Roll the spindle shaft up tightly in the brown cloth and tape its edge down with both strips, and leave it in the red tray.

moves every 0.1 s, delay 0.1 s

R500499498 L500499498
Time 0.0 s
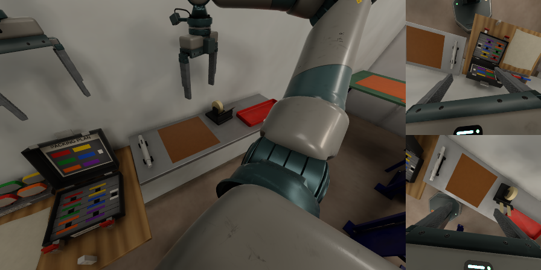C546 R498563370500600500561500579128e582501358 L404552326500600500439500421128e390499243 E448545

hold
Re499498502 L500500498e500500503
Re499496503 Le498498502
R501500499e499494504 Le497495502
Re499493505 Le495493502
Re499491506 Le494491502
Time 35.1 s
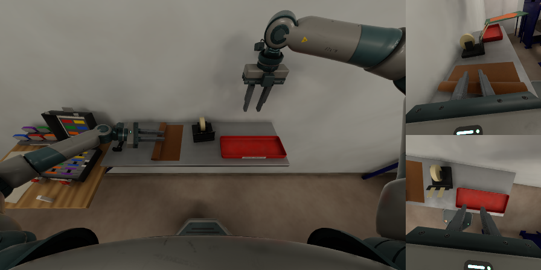C552 R551594357500600500600500500042e626534318 L447647363587541528526511404030e351593273 E500552

L529520499501500489500
L517516499
L500508499500499498500
L487506498499499502500
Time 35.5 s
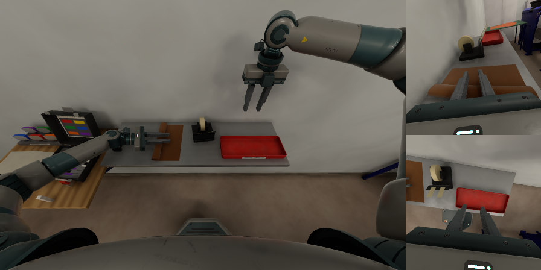C552 R551594357500600500600500500042e626534318 L455652363591531528526509404030e356603273 E500552

L477505498499500504500
L470504498499500505500
L464502498500500506500
L461501498500500507500
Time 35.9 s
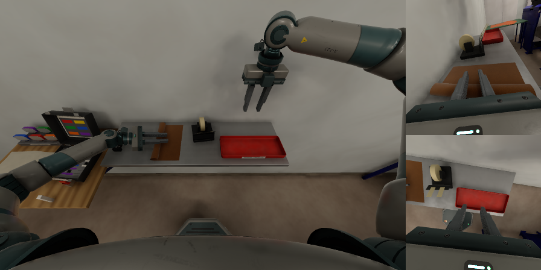C552 R551595357500600500600500500042e626534318 L448652363590535528526510404030e353599272 E500552

L459500498500500506500
L459498498499500505500e489482494
L461496498e490484494
L463496498
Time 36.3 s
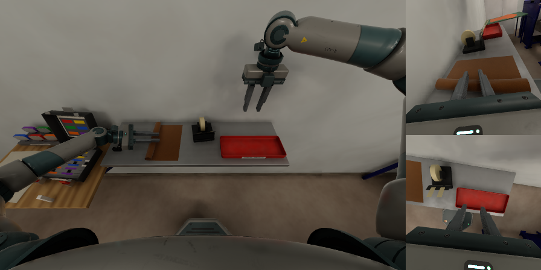C552 R551595357500600500600500500042e626534318 L436650363587540528526511404030e349593269 E500552

L468496498
R500499499 L474497498
L488500498
L503503498
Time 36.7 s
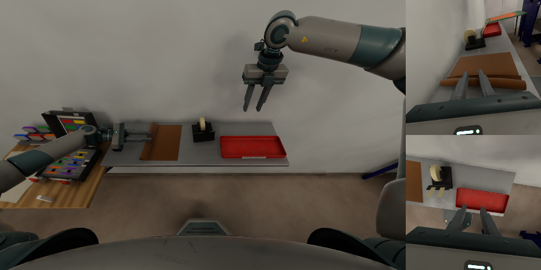C552 R551594357500600500600500500042e626534318 L427648363587540528526511404030e347591267 E500552

L517506498
L526508498
L531509498500500500500
L534510498
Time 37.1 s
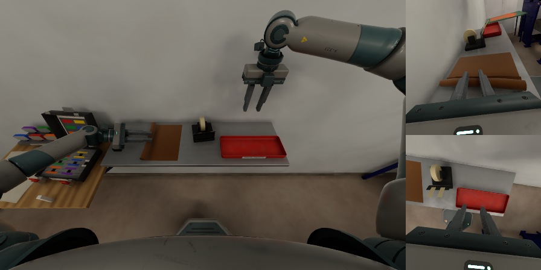C552 R551594357500600500600500500042e626534318 L432650363587540528526511404030e349593269 E500552

L536510499500500498500
L536509499500500496500
L535509499500500495500
L534508499500500494500
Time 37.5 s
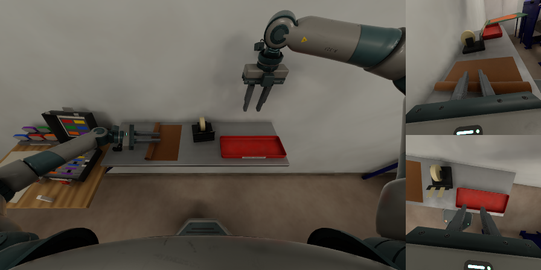C552 R551594357500600500600500500042e626534318 L443652363589537528526510404030e352598271 E500552

L530507499500500495500e513517508
L524506498500500495500e511514507
L516505498e508509505
L509503498e505506503
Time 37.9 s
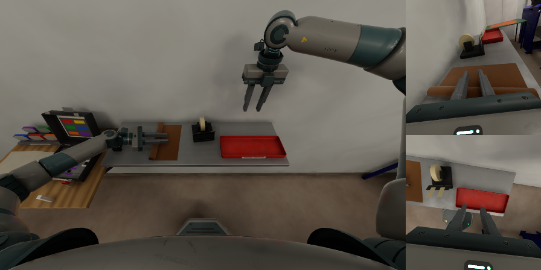C552 R551594357500600500600500500042e626534318 L453653363591532528526509404030e355602273 E500552

L504497498
L500490498499501500540
L490480497497507500540
L479472496495514501540
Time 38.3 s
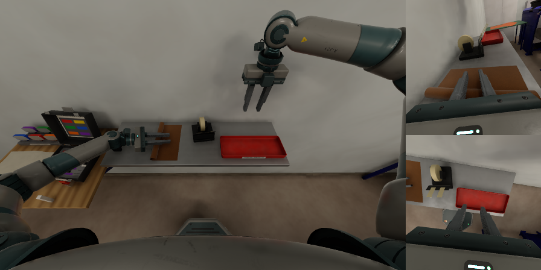C552 R551594357500600500600500500042e626534318 L454651363591532527526508404062e355600274 E500552

L472476494494518502536
L471484493493519503500
L477492494495515502500
L484495496496511502500
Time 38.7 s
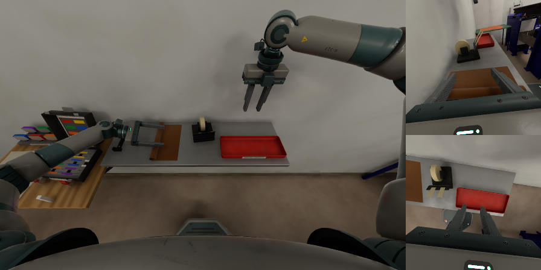C552 R551594357500600500600500500042e626534318 L446645361593535508508502400106e355595280 E500552

hold
hold
L499499498
hold
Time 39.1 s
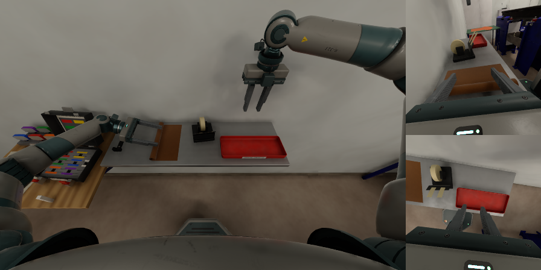C552 R551594357500600500600500500042e626534318 L443644361593536501501500400106e356595282 E500552

hold
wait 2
L501508499
L501515500501500500500
L501517500
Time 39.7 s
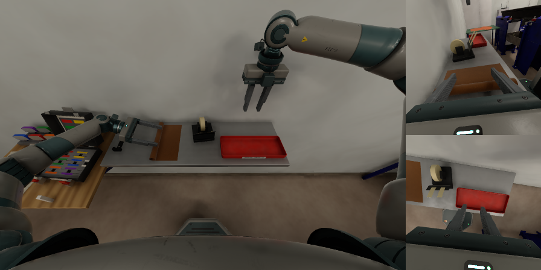C552 R551594357500600500600500500042e626534318 L442646360593536500500500400106e357596282 E500552

L502513500
L508509499
L515506499
L522507498
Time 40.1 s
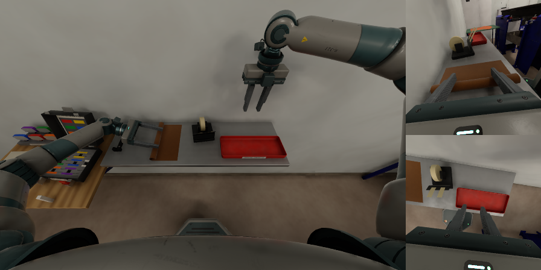C552 R551594357500600500600500500042e626534318 L444649361593536501500500400106e359598283 E500552

L528508499500500500500
L532508499e511508509
L532509499
L529509499
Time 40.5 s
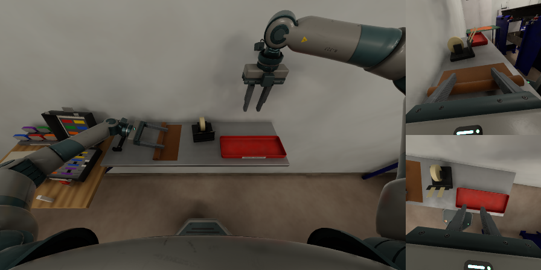C552 R551594357500600500600500500042e626534318 L452651361594535500500500400106e361600285 E500552

L525508499
L516507498
L509504499
L504498498
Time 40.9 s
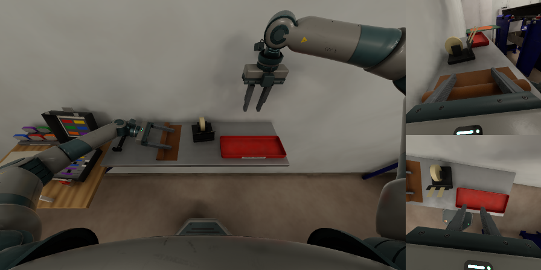C552 R551594357500600500600500500042e626534318 L460652361593536500500500400106e363602287 E500552

L500490498
L489480498
L476473499
L466477499
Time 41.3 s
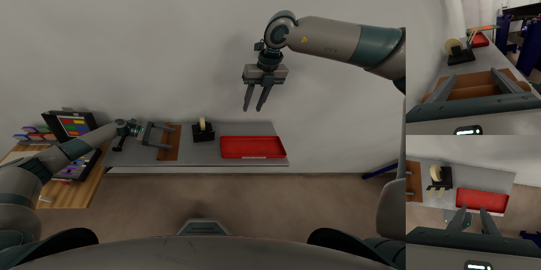C552 R551594357500600500600500500042e626534317 L459649361593536501501500400106e361599285 E500552

L463485498
L473492499
L485497499
hold
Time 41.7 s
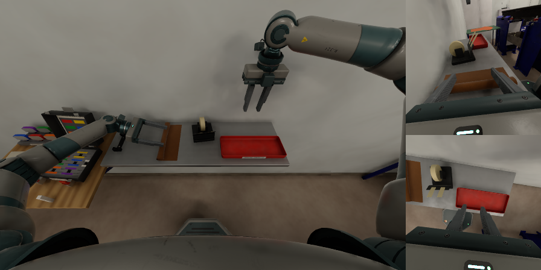C552 R551594357500600500600500500042e626534318 L448645361593536501501500400106e358596283 E500552

hold
hold
hold
L500499499
L500502499
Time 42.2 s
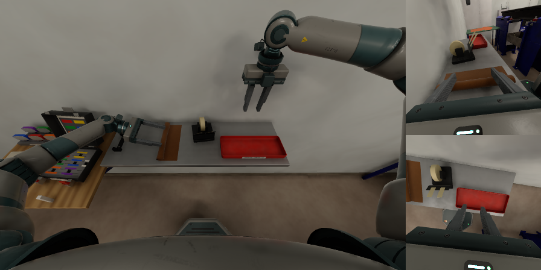C552 R551594357500600500600500500042e626534318 L447645361593536501500500400106e358596283 E500552

L499506499
L498509499
L499510499
L503508499e504502504
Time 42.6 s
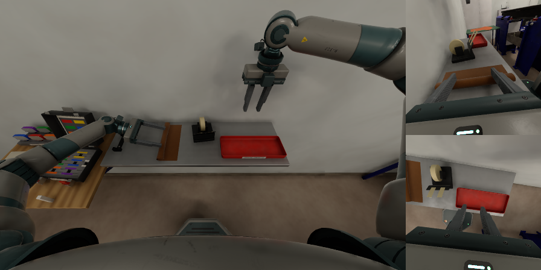C552 R551594357500600500600500500042e626534318 L447647361593536501501500400106e358598283 E500552

L509505499
L516505499
L522506499
L527507499
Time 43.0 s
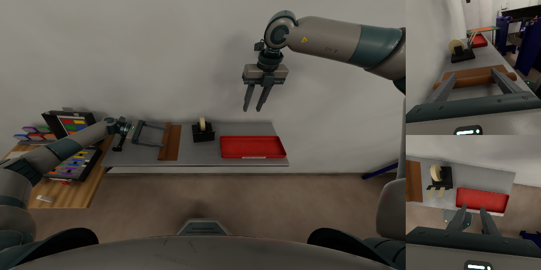C552 R551594357500600500600500500042e626534318 L451648361594535500500500400106e360598285 E500552

L529508499
L532508499
L534509499
L535510499
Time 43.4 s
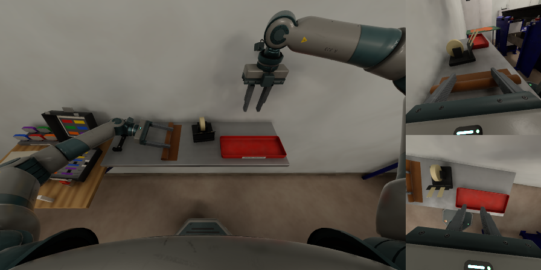C552 R551594357500600500600500500042e626534318 L460650361594535500500500400106e363601287 E500552

L534510499
L532510499500499501500
L530509498
L527509498
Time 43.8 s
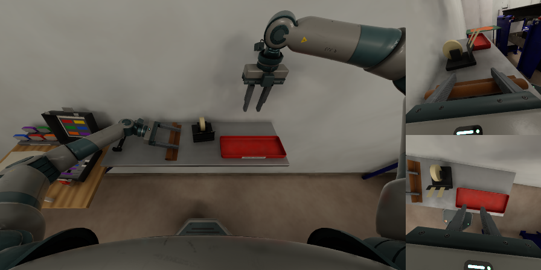C552 R551594357500600500600500500042e626534318 L471652361594535501501500400106e367604290 E500552

L524508499e512505510
L518507498
hold
L505501498
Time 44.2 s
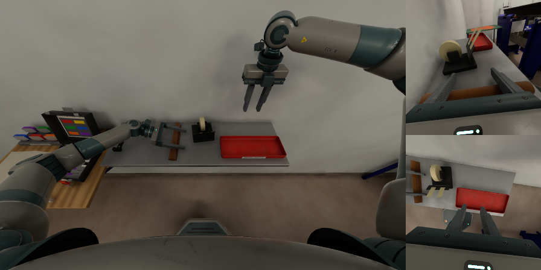C552 R551595357500600500600500500042e626534318 L477653361593536501501500400106e369605292 E500552

L503495498
L494486498
L479475499
L466472499
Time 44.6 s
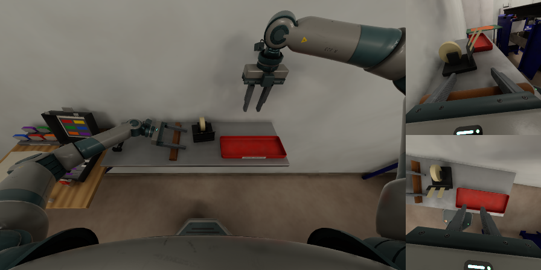C552 R551595357500600500600500500042e626534317 L476650361593536501501500400106e367603291 E500552

L461478498
L465487498
L474494499
L485498499
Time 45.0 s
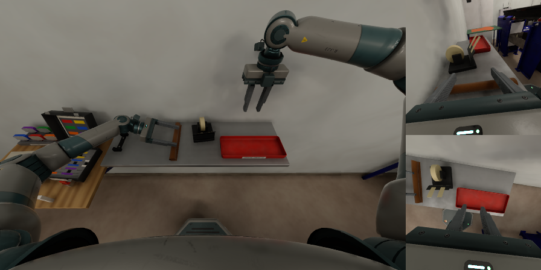C552 R551594357500600500600500500042e626534318 L465645361593536501501500400106e362599288 E500552

hold
hold
L500499499
hold
hold
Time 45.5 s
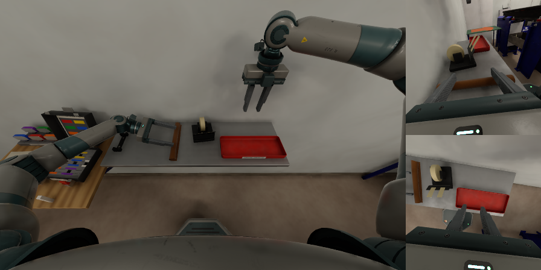C552 R551594357500600500600500500042e626534318 L463645361593536501501500400106e361599287 E500552

hold
R480505500 L500504499
R459511501 L500509499500501500500
R441516502 L500511499
R435518502 L500510500
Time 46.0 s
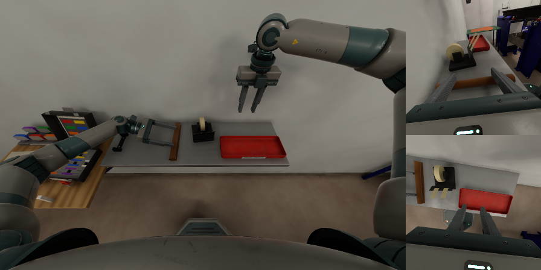C552 R541597357500600500600500500042e618535323 L463647361593536501501500400106e362600287 E500552

R433518502e445506531 L505507499
R434518501501500501500e444506528 L511505498500500501500
R434518502 L518506498
R435520502 L523507498
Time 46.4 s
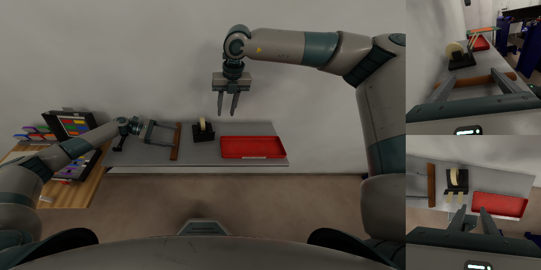C552 R520603358501600500600499500042e601537333 L465648361594535500500500400106e364601288 E500552

R436523503 L527508499e512505511
R437526503 L528508499e513505512
R439529503 L528509498e513505512
R440531503 L527508498
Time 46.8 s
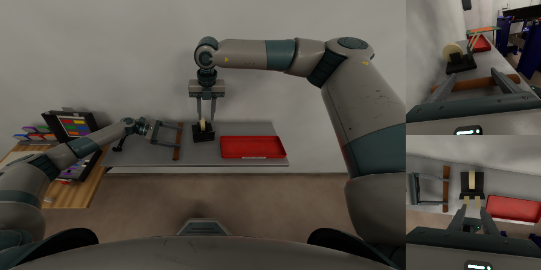C552 R499611359500600500600500500042e582541339 L474649361594535500500500400106e367603291 E500552

R441533503 L524507499
R442534504 L520507498
R448539503 L513505498
R457544502 L507504498
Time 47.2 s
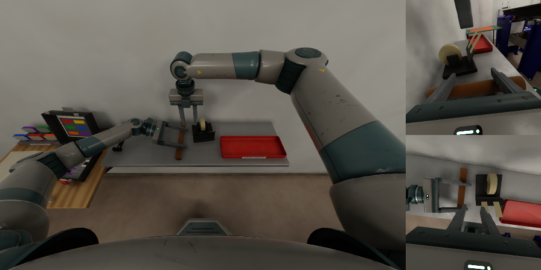C552 R480622360500600500600500500042e563548341 L481651361593536500500500400106e370604293 E500552

R470549501
R480549501
R490540500
R494528500
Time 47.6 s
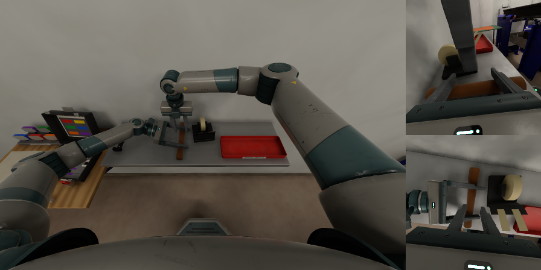C552 R472638361500600500600500500042e554558341 L481651361593536500500500400106e371604294 E500552

hold
R499507499
hold
R501500499
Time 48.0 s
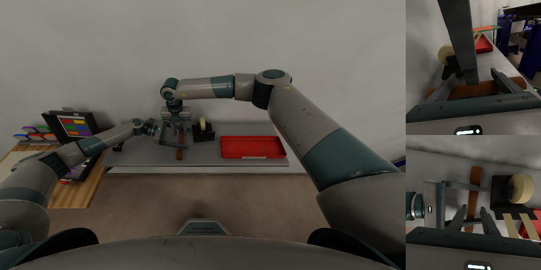C552 R471642361500600500600500500042e553560341 L481651361593536500500500400106e371604294 E500552

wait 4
R502499500
hold
hold
hold
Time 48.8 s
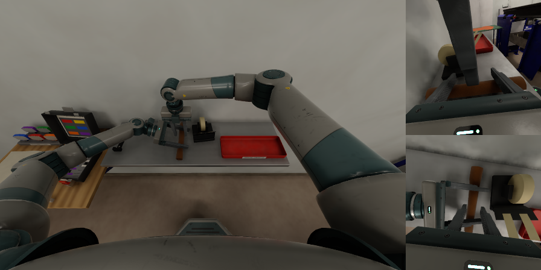C552 R471642361500600500600500500042e553560341 L481651361593536500500500400106e371604294 E500552

R500517499500499500500
R498533498500498500500
R498542498
R499537499
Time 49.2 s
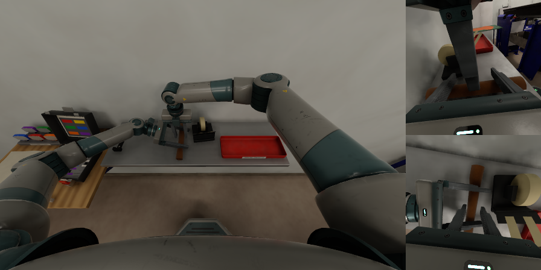C552 R471650361500600500600500502042e552565340 L481651361593536500500500400106e371604294 E500552

R501524499
R501512499500500500460
R501504499500500500460
R501500499500500500462
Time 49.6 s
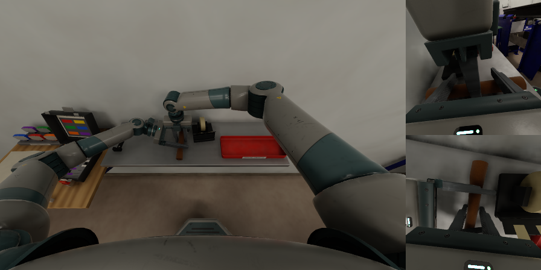C552 R471656361500600500600500502027e551569339 L481651361593536500500500400106e371604294 E500552

hold
L498501499
L482492499
R501496499 L464483499500500501500
R502478499 L445478498500500504500
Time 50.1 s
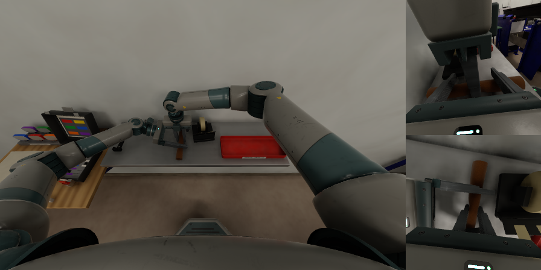C552 R470655361500600500600500502027e551569339 L477649361593536500500500400106e368602292 E500552

R501456499 L437477497501501509490
R501435499 L441479492504506513490
R501425499 L451477487508513516460
R504424498 L463475481513521517460e488462508
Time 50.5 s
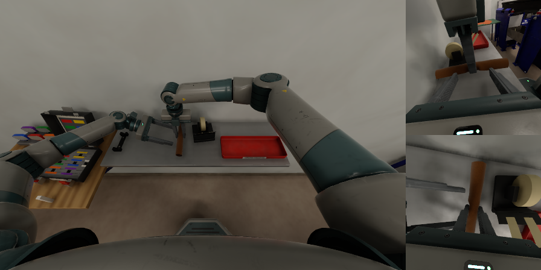C552 R471640361500600500600500502027e553559340 L459642359588547497495503400066e359592288 E500552

R507427498 L472474479516526519460
R515434497500500500500 L480474478518530519500
R524443495 L487475478519531520500
R537454494 L495477479519532520500
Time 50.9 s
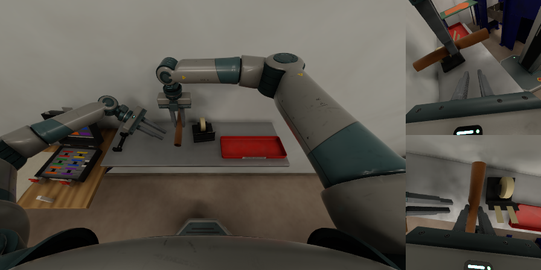C552 R475620360500600500600500502027e558547341 L451635352574565484464518408026e357580291 E500552

R548462492 L502479481519532520500
R558470491 L511481483519532520500
R565475490e561484492 L517482485519532520500
R568477490 L522483487519532520500
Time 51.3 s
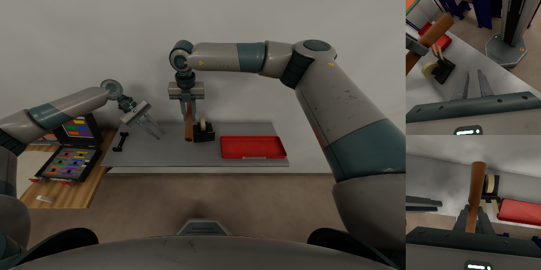C552 R491609358500600501600500502027e574541340 L452629347551583477431523431026e361573300 E500552

R569478489 L524484488519532520500
R569478489 L526484489519532520500e537477542
R569479489 L526484490519531520500e541476542
R569479489 L526485491519531519500e545475541
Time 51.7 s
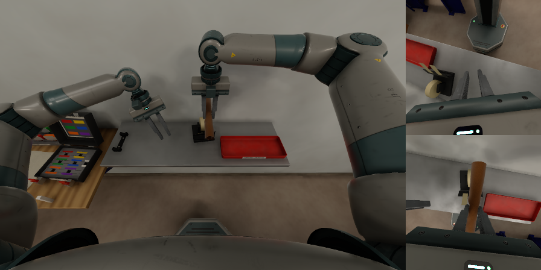C552 R512603355500600501600500502027e595537334 L460624344523596483408516465026e371566312 E500552

R569479489 L526487493519531519500
R569478489500501500500 L526490495518533518500
R569479489 L527492497516534517500
R569479489e554496465 L527494498515535516500
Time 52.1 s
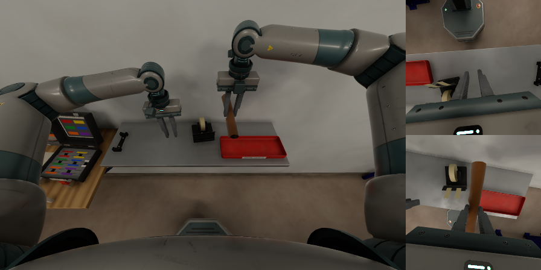C552 R534597353500600501600500502027e615535325 L468620342500600499400500502026e385559324 E500552

R565480490e550495464 L528497500514536515500
R547484493 L527499501513536515500
L528501503513536515500e549478522
R508494497 L528502503512536514500e549473519
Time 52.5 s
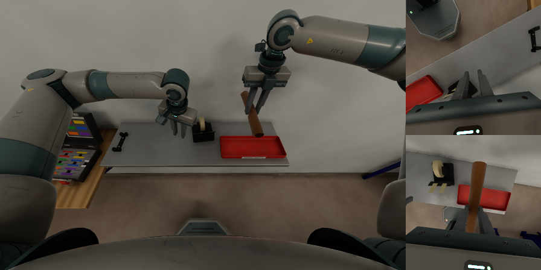C552 R551593351499600501600501501027e628534315 L476620343486598517410480539026e401554333 E500552

L527502504512537514500e547473515
L527502504512537514500
R499498498 L529503503512537514500
L530501504513537514500
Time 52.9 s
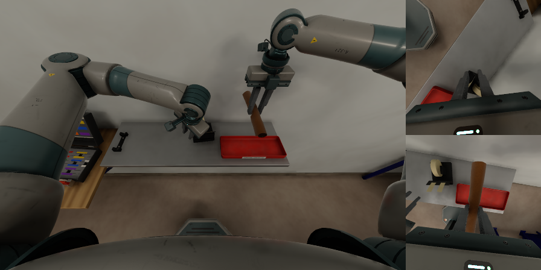C552 R551592350500600500600500501027e628533315 L486621345482591537437461567026e416546337 E500552

L531501504513536514500
L529502503512534514500
L526501502511531512500
L520500501508524509500
